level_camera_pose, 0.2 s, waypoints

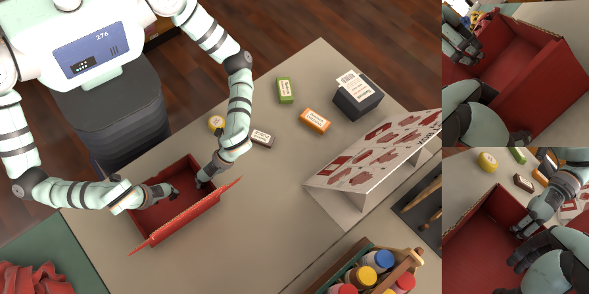R -158 1041 345, -3 100 0, 90 3 44, 29, tips 13 18 104, 18 60 105, 3 60 105. L -36 1097 419, -1 100 0, 79 1 62, 5, tips 13 -31 103, 18 -48 104, 4 -49 104. Base. Camera 1123, 1 90 44, 100 -1 0
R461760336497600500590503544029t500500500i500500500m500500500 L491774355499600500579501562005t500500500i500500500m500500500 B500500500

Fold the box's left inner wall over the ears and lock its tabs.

R467756348492600501598508516024t500501500i500499500m500499500 L491775355497600499579503562000t502493498i500505498m500505499 B500499500
